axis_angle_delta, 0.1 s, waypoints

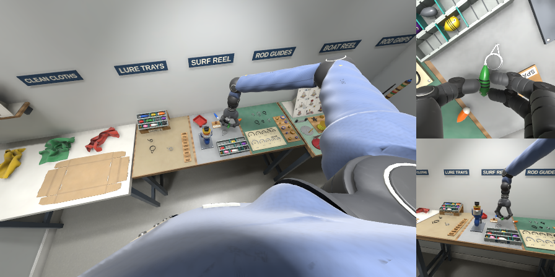R 761 -365 73, 0 0 -100, 61 79 0, 12, tips 0 -20 159, 15 15 160, -15 15 160. Head -15 56. Camera 127 -26 937, 53 -14 -83, -26 -97 0

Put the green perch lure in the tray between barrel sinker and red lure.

position: -1.4 0.4 -0.1; rotation: 0.05 0.03 1.00 10.1; gripper: 0.0; thumb: 0.0 0.6 -0.4; index: 0.0 -0.7 -0.3; middle: 0.0 -0.6 -0.3
head: 0.1 0.0
